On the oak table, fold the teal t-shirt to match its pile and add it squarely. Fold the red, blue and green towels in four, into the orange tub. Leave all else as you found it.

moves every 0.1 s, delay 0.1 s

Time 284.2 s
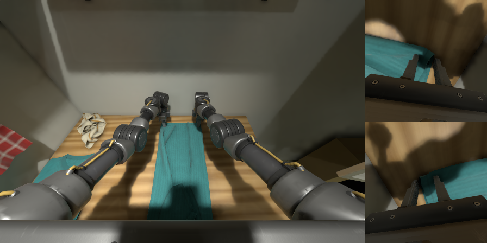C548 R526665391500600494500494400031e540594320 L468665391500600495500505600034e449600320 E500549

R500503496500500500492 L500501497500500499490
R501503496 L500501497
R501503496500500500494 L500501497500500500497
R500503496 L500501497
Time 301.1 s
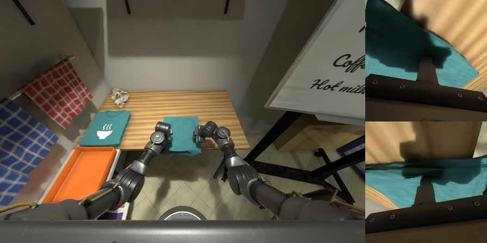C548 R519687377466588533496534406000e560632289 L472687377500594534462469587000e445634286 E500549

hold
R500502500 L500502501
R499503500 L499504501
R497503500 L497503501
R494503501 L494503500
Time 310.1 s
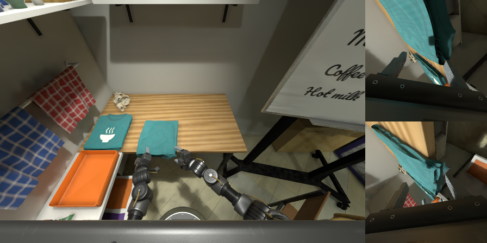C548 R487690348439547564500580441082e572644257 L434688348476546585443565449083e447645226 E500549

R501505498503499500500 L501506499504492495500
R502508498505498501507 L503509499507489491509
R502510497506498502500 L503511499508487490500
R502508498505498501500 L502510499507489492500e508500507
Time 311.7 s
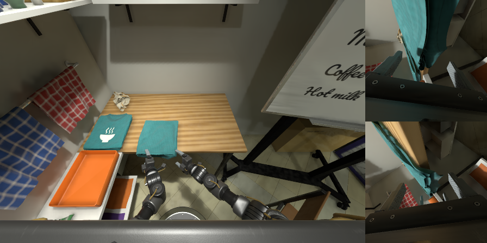C548 R488699346434535567500589454098e570644257 L436699346456537582485587453106e447646237 E500549

R500509499504498501500 L501512499506491493500e511498516
R502509500 L502511499505492494500e509498516
L502505500502496497500e499500511
Le492501507
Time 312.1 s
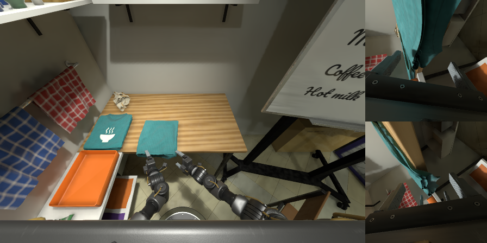C548 R488702346433532567500591457098e569644258 L436702346451535580495590457106e449645242 E500549

R499501499501500500503 L499502499501498498500
R499504499502500500500 L499505499503496497500
L501506499502496497500
R501502500 L502503500501498499500
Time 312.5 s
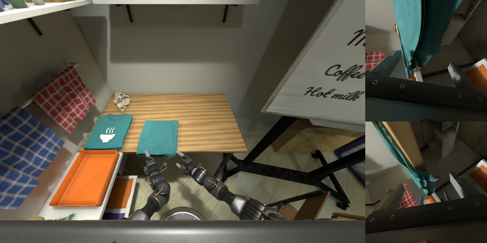C548 R489703346433530568500591459101e569644259 L436704346449535579500591459106e449645245 E500549

R501501500500499500500
hold
hold
hold
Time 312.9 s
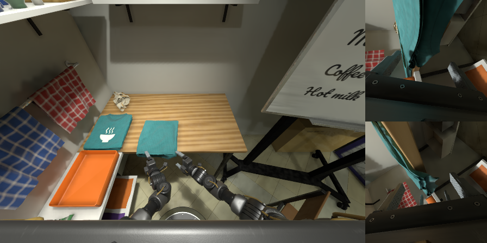C548 R488703346432530567501591459101e568644259 L436704346449535578500592460106e450645246 E500549

hold
R496500505 L497500505
R491500510 L493500510
R485499516 L489500517
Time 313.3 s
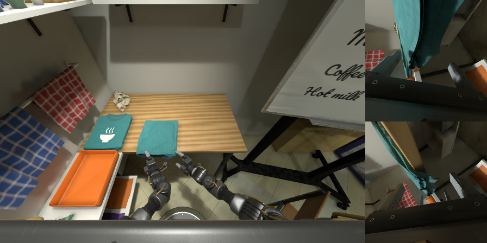C548 R487703347432530567500591459101e567644260 L435704347449535578500592460106e449645247 E500549

R482500518 L487500521
R481500521 L486500523
R481500520 L488500522e492498521
R485499516 L490500518e493498518
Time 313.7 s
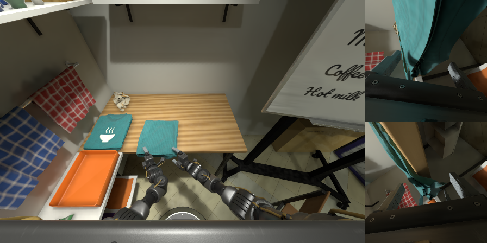C548 R481703354432530567500591459101e560642267 L431704355449535579500592460106e448645253 E500549

R489500511 L492499513e495498513
R495500506
L499500502
hold
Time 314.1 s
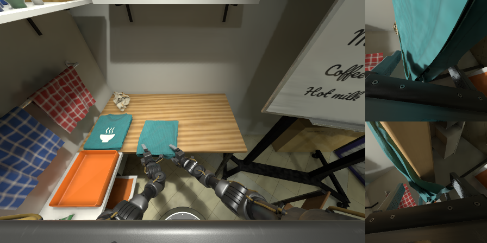C548 R477703358432530567500591459101e553639273 L428704360449535578500591460106e446644259 E500549

hold
R500500500
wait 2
R499500500
hold
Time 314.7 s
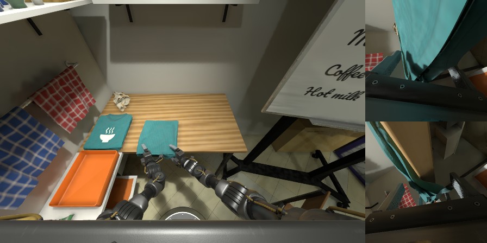C548 R477703359432530567501591459101e553639273 L428704360449535578500591460106e446644259 E500549

hold
hold
R500497499500500500492 L500496498500500500492
R500493498500500500479 L500492497500500500476
R500490497 L500488496
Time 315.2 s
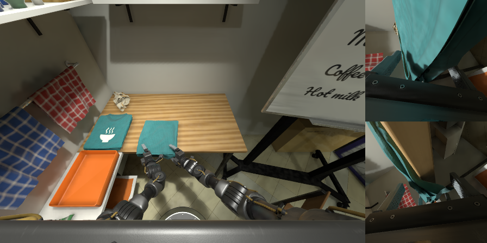C548 R477703358432530567501591459101e553639273 L428704360449535578500591460106e446644258 E500549

R500488497500500500476 L500486497500500500461
R500487497 L500485497
R500486497500500501480 L500485496500500500471
R501487497 L500486496
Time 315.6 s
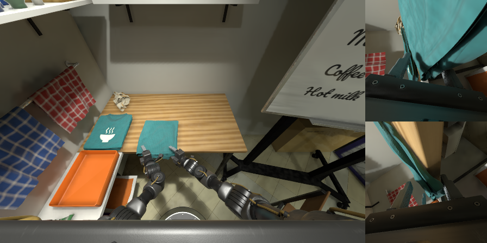C548 R476698358432531567501591459063e557641270 L428699359449535578500591459065e444645254 E500549

R500489498500500500485 L500488497500500500484
R500492501 L500492499
R500496503501500500490 L500495502501500500490
R500500504 L500500503
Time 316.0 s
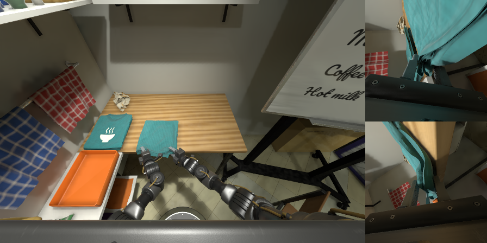C548 R477694357432530567500591459034e560642268 L428694357449535578501591459034e442646251 E500549

R500503503500500500490 L500503502500500500490
R500504501 L500505500
R500505498500500500493 L500505498500500500493
R500505497500500500493 L500504498500500500493
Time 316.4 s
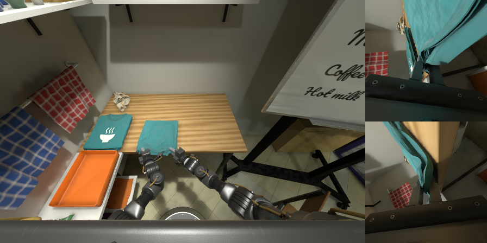C548 R477695358432530567500591459014e559641269 L428695358449535578501591459015e443646251 E500549

R500504498 L500504498
R500502499
hold
hold
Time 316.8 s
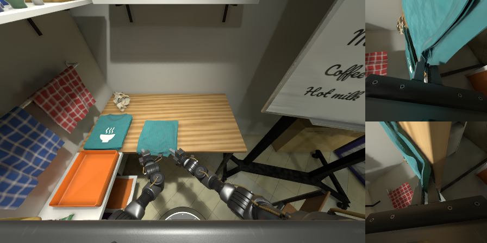C548 R477696357432530567500591459008e558641269 L428696357449535578500591459008e443645251 E500549

hold
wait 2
R500494501 L500493501
R500486502 L500486502
R500478504 L500478503
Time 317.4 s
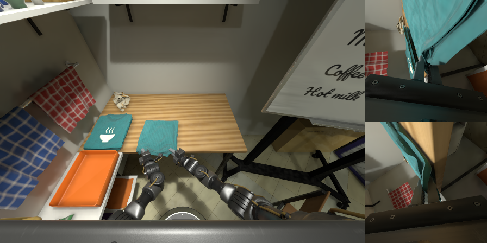C548 R477695357432530567500591459008e559641269 L428694357449535578501591459008e443646251 E500549

R501473505499500500500 L500473504e493501498
R500470506 L500470505499500500500e493501499
R500469507499500500500 L500469506e495500501
R499469508499500500500 L500470506e498500502
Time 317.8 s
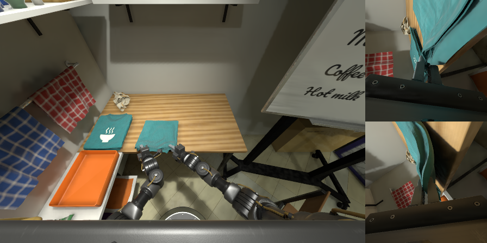C548 R477684359432531567500591458008e563642268 L428684359449536578501591459008e440646250 E500549

R500468509498500500500 L500469507e499499504
R500468509497500501500 L500468508e500499506
R501467510497500500500 L500466509e501499509
R500467511496500500500 L500466510
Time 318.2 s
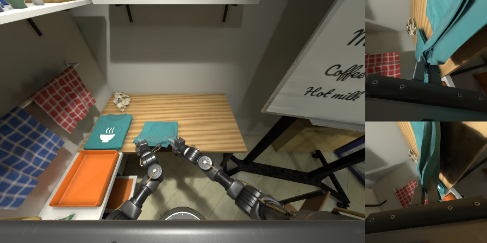C548 R477671363432533566500589455008e566641270 L428671362449536578501591458008e440646251 E500549

R500466513496500500500 L500466511
R500466512495500500500 L499467511
R500467511496500500500 L500467511
R500466510496500500500 L499466510
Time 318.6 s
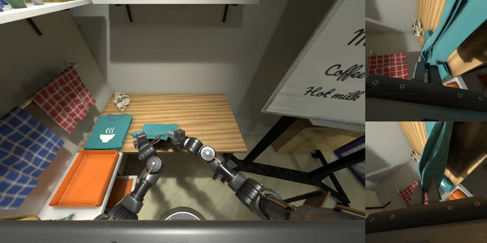C548 R477658368433537564500587450008e568639276 L428658366449536578501591458008e441645256 E500549

R499466508495500500500 L499465511
R498465506494501500500 L498465510500501501500e501495518
R498466505494503501500 L499465510500503500500e499495517
R497464504494504501500 L497465510500504500500e508495513
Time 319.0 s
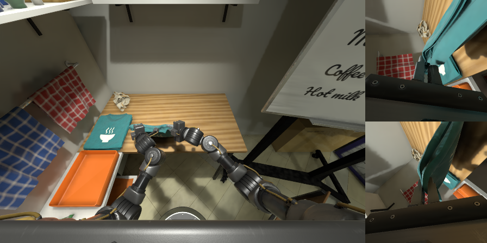C548 R476644371433541562500583444008e568635283 L428644370450536579500591458008e443643262 E500549

R496465503493504500500 L496466510500504500500e514495513
R497466503493504500500 L497466510500505500500e509494516
R498469503493506500500 L499468512500505500500e501494519
R499474502493508501500 L500474514500507501500
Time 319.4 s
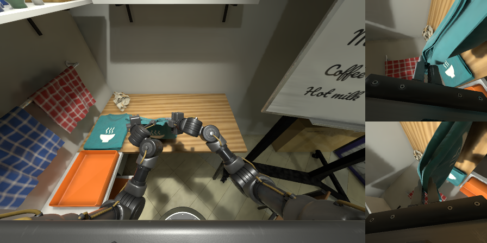C548 R475630372437546562495578437008e563632290 L427630375455536582497591458008e447641268 E500549

R498479500495509501500 L500480514500509501500
R499484498496509500500 L501483514500510500500
R499485496496510500500 L503484515500510500500
R500486496496510501500 L503486515500510500500
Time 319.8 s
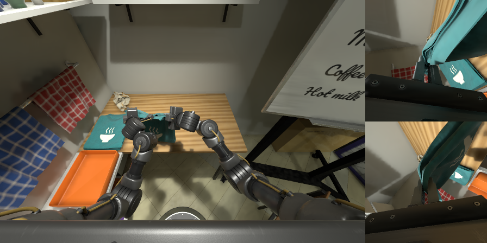C548 R475622372444551566487573433008e557629292 L427622381465536586492591459008e443639275 E500549

R499487497496510501500 L504488515500511500500
R499489498496510501500 L504489514500510500500
R498491497496510501500 L504490512500510500500
R499492496497509501500 L504491510500509500500
